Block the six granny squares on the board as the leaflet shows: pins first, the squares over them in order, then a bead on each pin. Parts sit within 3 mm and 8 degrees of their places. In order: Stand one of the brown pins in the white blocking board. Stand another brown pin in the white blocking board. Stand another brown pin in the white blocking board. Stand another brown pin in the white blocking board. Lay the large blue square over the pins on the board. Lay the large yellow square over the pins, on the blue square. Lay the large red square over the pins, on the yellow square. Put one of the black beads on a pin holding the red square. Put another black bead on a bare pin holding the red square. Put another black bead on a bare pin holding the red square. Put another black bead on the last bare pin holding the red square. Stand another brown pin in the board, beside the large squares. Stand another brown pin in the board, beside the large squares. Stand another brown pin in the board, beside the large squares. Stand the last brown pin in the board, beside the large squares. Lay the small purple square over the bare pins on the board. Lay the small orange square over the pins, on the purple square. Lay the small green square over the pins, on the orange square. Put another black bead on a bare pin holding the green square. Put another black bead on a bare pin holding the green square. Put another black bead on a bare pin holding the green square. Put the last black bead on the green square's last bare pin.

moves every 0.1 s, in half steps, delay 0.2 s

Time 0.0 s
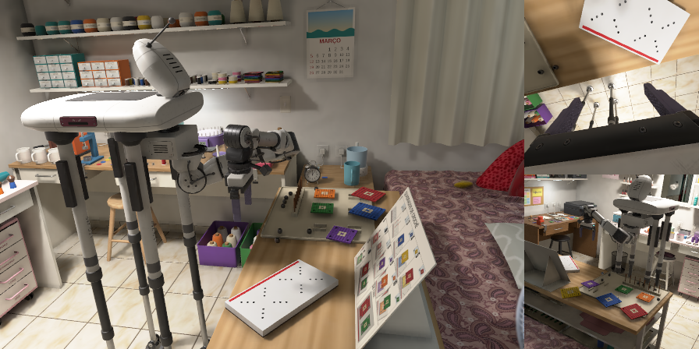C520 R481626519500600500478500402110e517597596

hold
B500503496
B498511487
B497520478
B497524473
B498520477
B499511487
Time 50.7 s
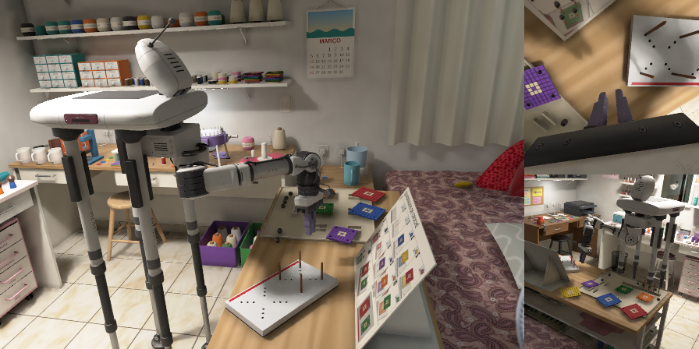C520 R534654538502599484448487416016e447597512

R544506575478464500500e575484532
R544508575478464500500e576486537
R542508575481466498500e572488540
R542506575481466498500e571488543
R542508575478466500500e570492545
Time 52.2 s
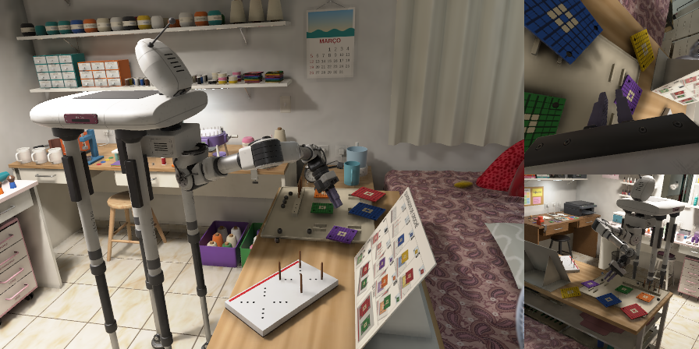C520 R568661599540576449530437429016e501590550

R549514588479464498500e538510575
R550516591481466498500e536516578
R548518590481466498500e532522577
R540520574483472499500e525522565
R531520555487480499500e516518548
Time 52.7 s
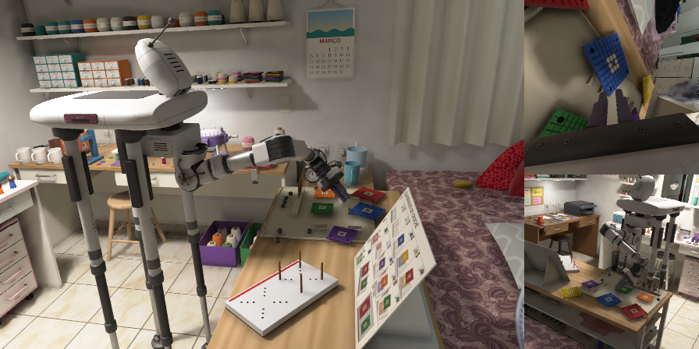C520 R581665622557566451548425454016e512593571

R516514529
R504506510500496500500
hold
hold
hold
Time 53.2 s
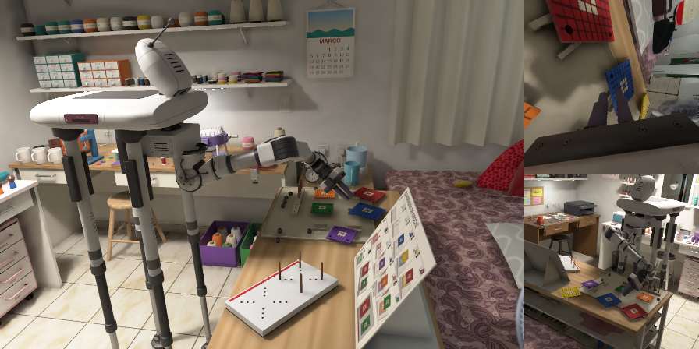C520 R586668632563562453553422466016e516597582

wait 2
R511512494
R522524485499498497500
R525528482
R522522485
R518518488
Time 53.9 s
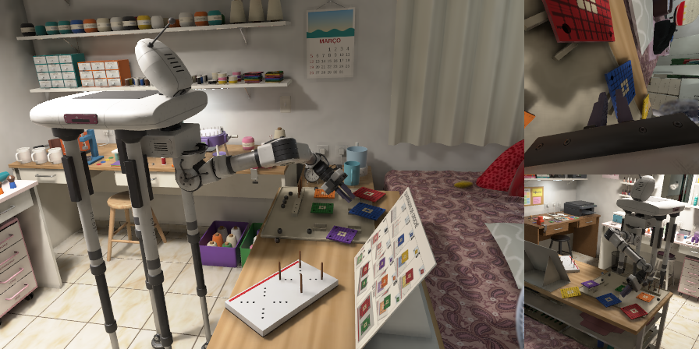C520 R588671630563562454552422467016e516599581

R516516487
hold
hold
R500500500
hold
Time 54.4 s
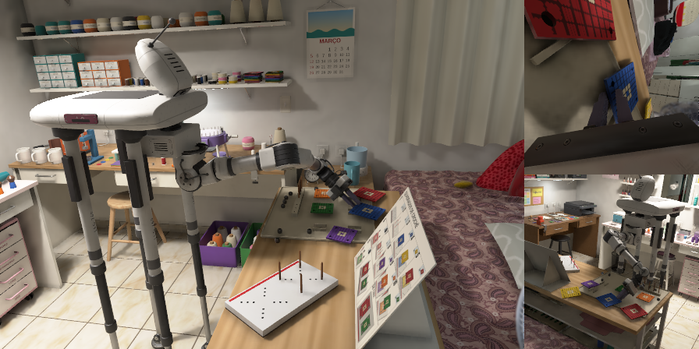C520 R593675627564562454552421467016e517602580

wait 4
R503500499
R503500497
R503500497
R506498496
R507490494498500495500
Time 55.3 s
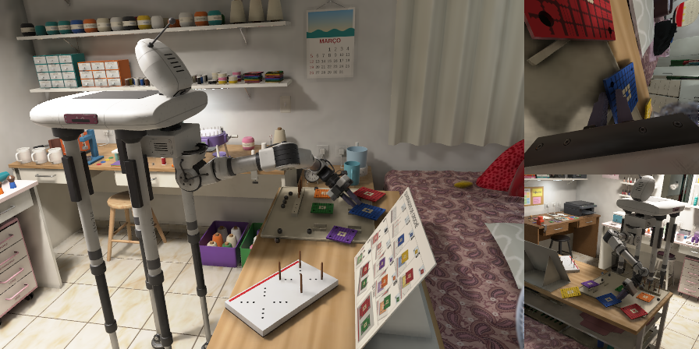C520 R593675627564562454552421467016e517602580

R507482494496500490500e498484506
R507482494496500490500e498484506
R508484497497500492500
R503492497498500495500
hold
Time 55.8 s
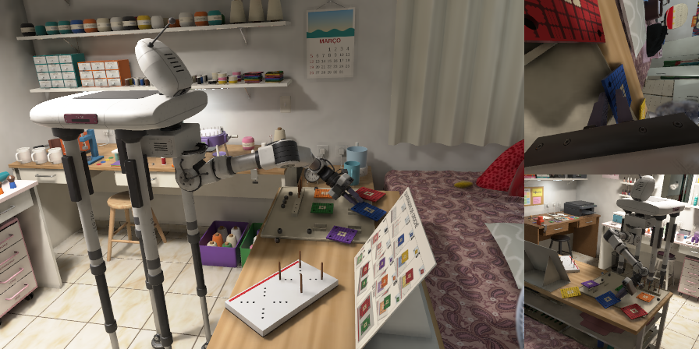C520 R595672625568556452547417469016e517600580

hold
R500500500500500500494
hold
hold
hold
R499500502500500500497
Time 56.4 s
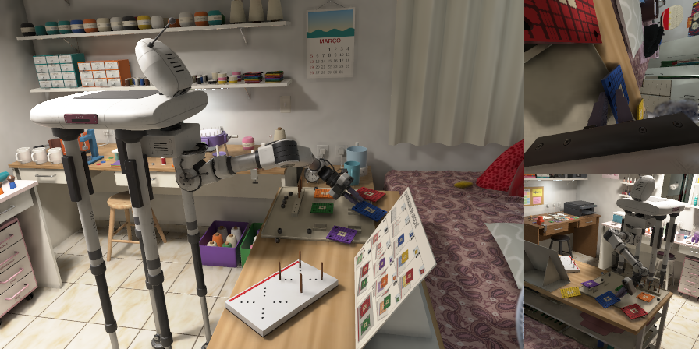C520 R595671625569555452546416469011e517600580

hold
hold
hold
R503486497498502495497
R507468494494502489500
R507452494495500491500
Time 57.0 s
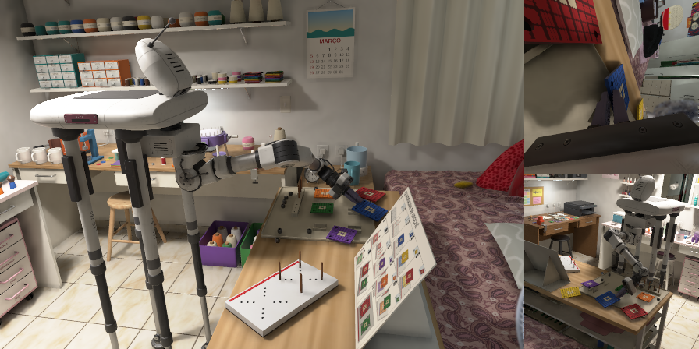C520 R595671625569555452545416470008e517600581

R503448497498500495500e493482491
R503452497e494494482
R501464498e498502488
R501480498e498498495
R500492500
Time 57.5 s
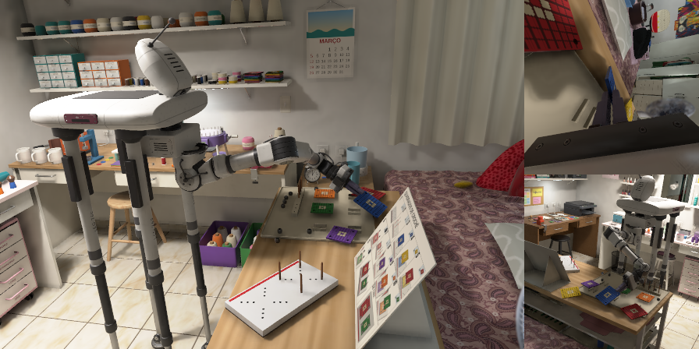C520 R596660624571549450540413472006e515597579

hold
hold
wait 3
R501470498
R500438496
R494410489498502499500e485472474
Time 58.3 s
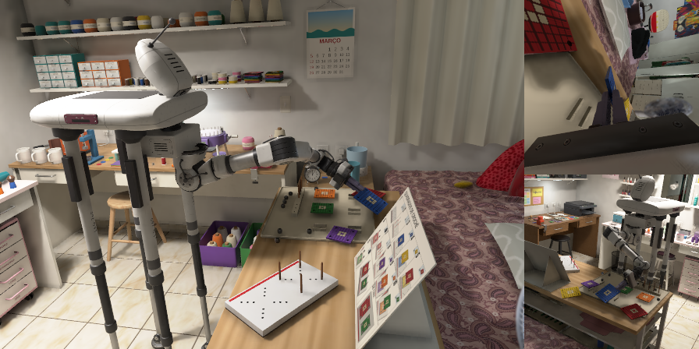C520 R597657624571549450540413472006e515596578

R489400476497502497500e484484461
R481404453495502496500e476484444
R472420429494504493500e465472435
R464454411491506490500e462484425
R458486399489506489500e462506416
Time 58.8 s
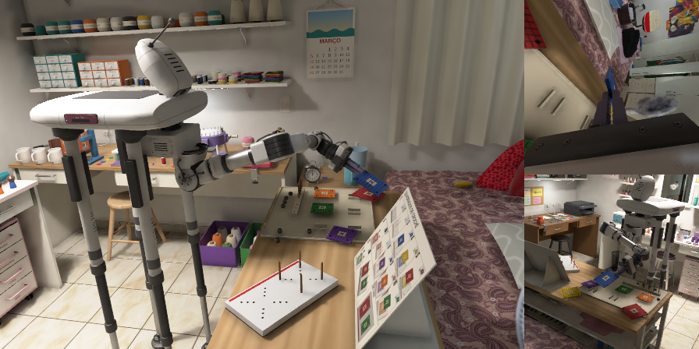C520 R594634617572546448538411473006e511590570

R456512394491508492500e459510417
R453520395491508490500e453502426
R450524398491508490500e449496430
R447524399491506492500e445496435
R445524400491506492500e442494438
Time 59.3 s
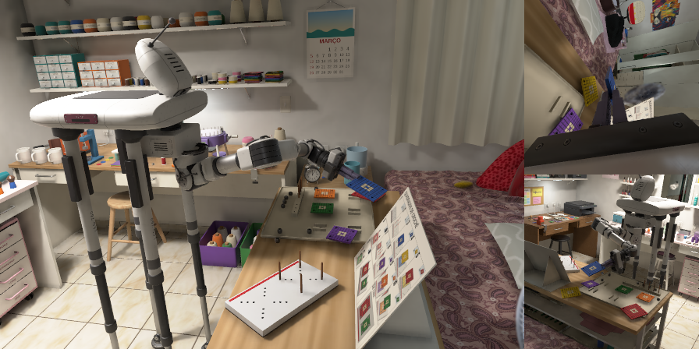C520 R582632590573535441528406479006e500589549

R441522403491506490500e438496441
R436522405491506492500e436514436
R433522406492506492500e432532434
R433522408493508491500e429520442
R429522411491506490500e426504453
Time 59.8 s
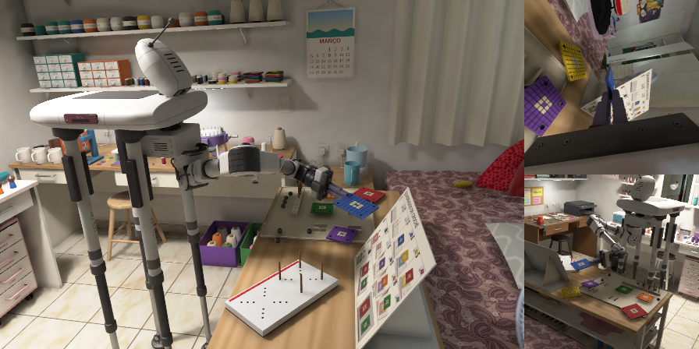C520 R567638564572524435519403485006e484589532

R425520416491506492500e422500458
R422520417492506492500e412524452
R422520419492506492500e405526453
R419520420493506491500e405516464
R416520423492506492500e396524469
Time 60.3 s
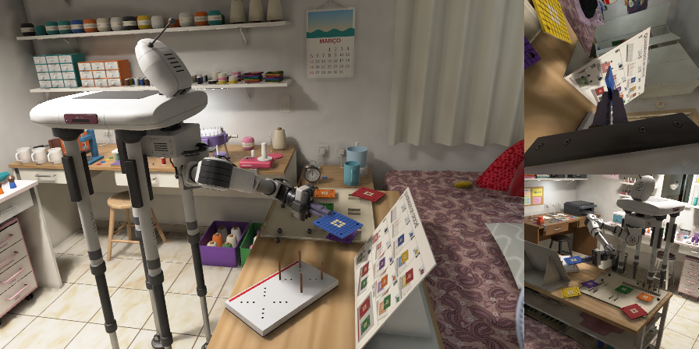C520 R548644541570513430510401491006e463593518

R415520424492506492500e391528475
R416524427492506492500e381536478
R420526433492504492500e389532490
R436528447494504493500e421518497
R457528464495502496500
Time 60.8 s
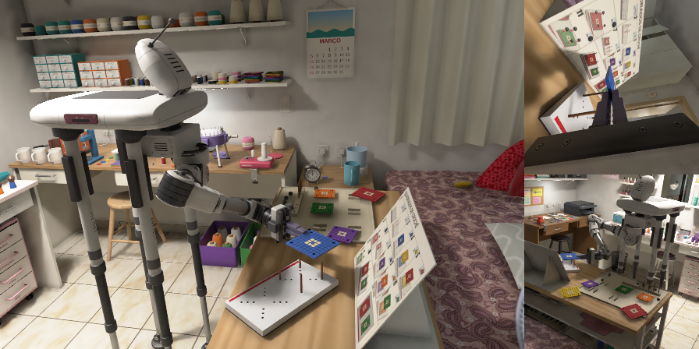C520 R526650521567504426503400498006e434600510

R479520482
hold
hold
hold
hold
hold
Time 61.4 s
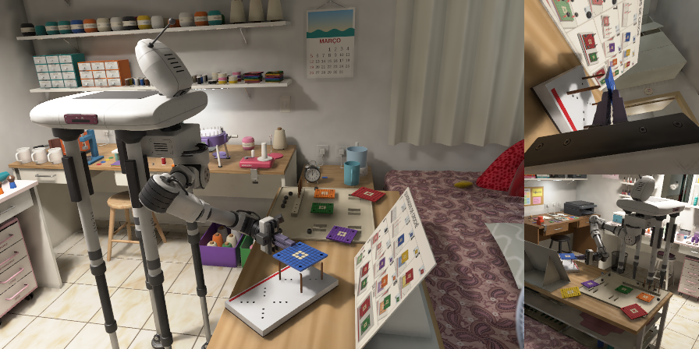C520 R518654515566500425500400500006e422603509

hold
R500506496502500501500
R501514494
R501518494502502501500
R501518498502500501500
R500516500502500501500
R500512500
R500508500
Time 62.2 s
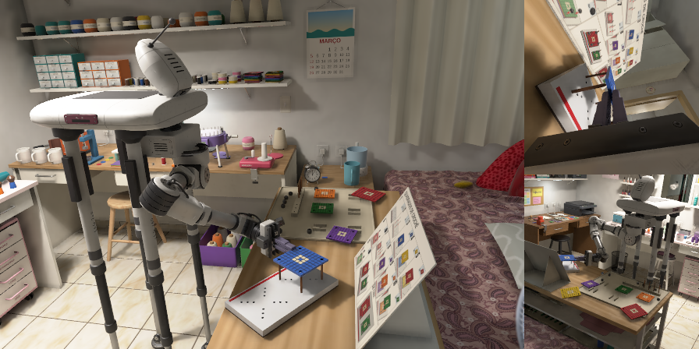C520 R518658514566501425501400499006e423605509

hold
hold
hold
R501504503500498500500
R502506505
R503506503500498500500
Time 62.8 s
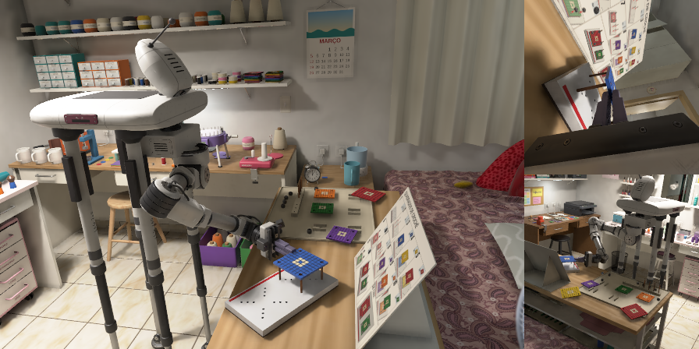C520 R518659514566502425501400499006e423607509

R502504501
R498512499506500502500
R497524497510500507500e497496501
R499530497513500510500
R501530498514500513500
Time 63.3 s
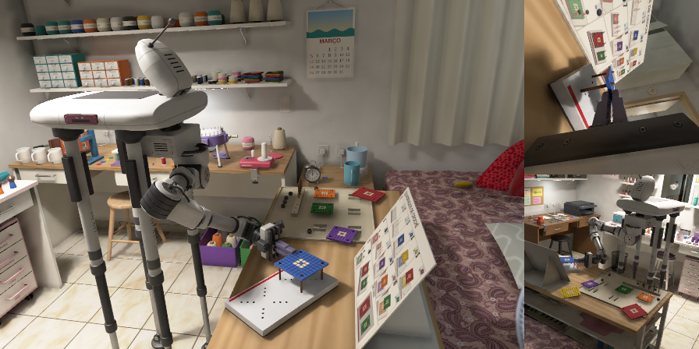C520 R518661514567503426502400497006e423608508

R500524500512500512500
R500516500509498508500
hold
hold
R500500500
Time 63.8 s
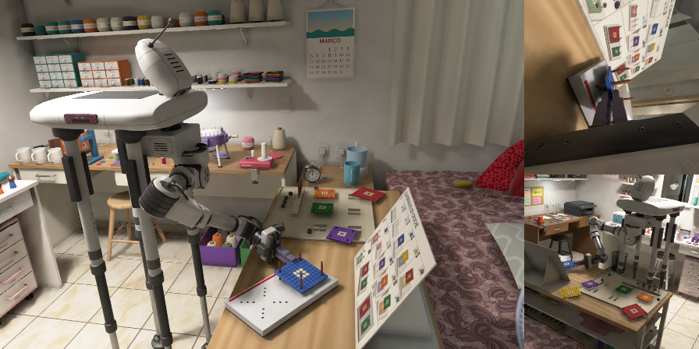C520 R518668514566517427511401487006e422606509

hold
R500500500500502500514
R500500500500502500509
R500500500500500500500
hold
R500500500502500501500
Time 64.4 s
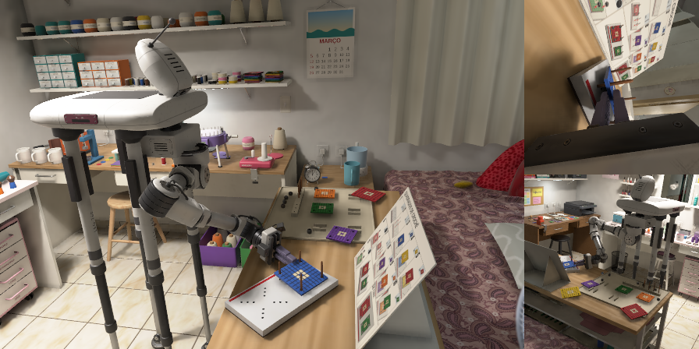C520 R518668514566518427511402486015e422606509

R501502498508500508500
R501502498513500514500
R503502499522502520500
R503504499527502524500e472474510
R500506500529502528500
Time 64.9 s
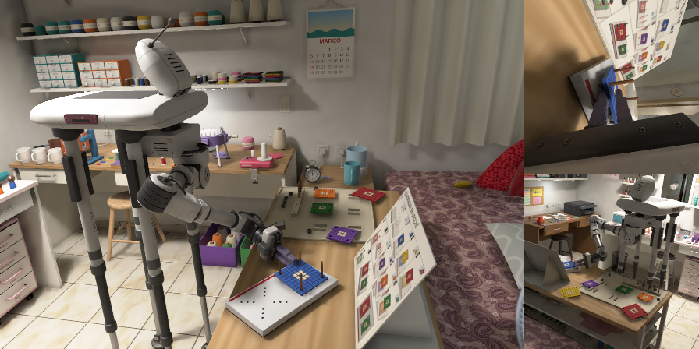C520 R518669513564528428518404479015e421603509

R500506500528502525500e481474509
R499502502522502520500e482486506
R496502505517500516500e483498504
R492502509509500508500
R491500511
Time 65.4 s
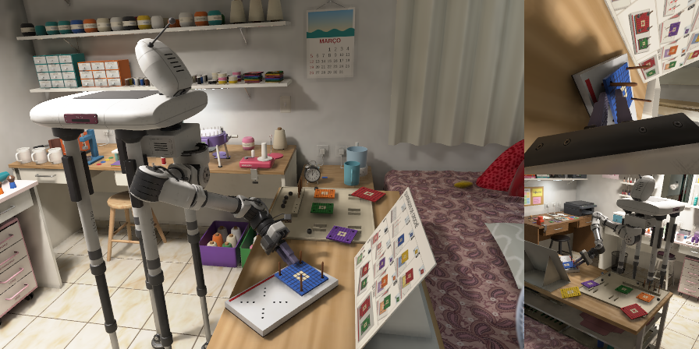C520 R518670514554556437537417458015e416596512

R493500510
hold
hold
hold
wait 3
R492478509e487494505
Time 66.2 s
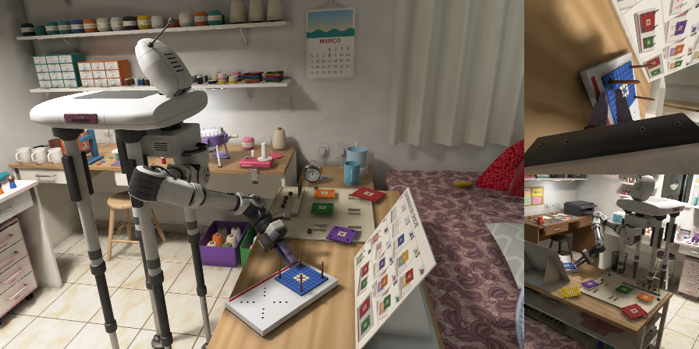C520 R517670516553559439539419456015e414596512

R489458521503500499505e473504506
R511456540e510504498
R544468554502502501500
R568484570501502503500
R577496579503502503497
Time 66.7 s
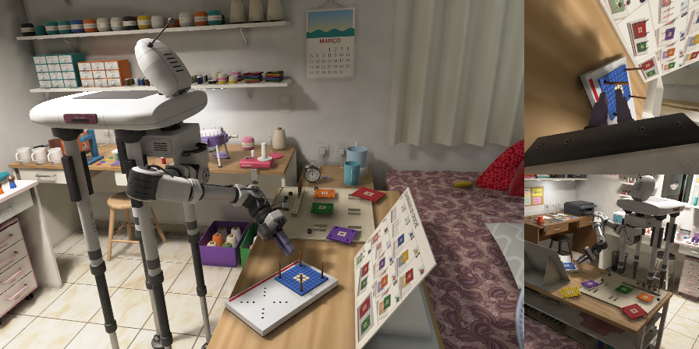C520 R518662522553559439538420454015e412596512

R582504583504504502500e653514502
R585506580504504502500e649518513
R591506576e639518525
R595506569504502502500e628518535
R597506563504504502500
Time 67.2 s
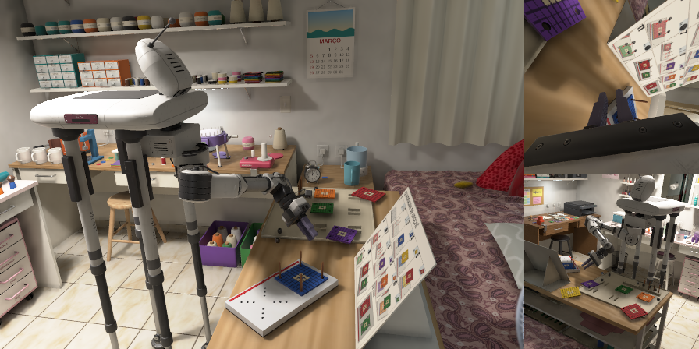C520 R539662542550562439539422451016e448599512

R601506558
R603506555502502501500
R605506549503502503500e592514559
R607504546
R607506546502500501500
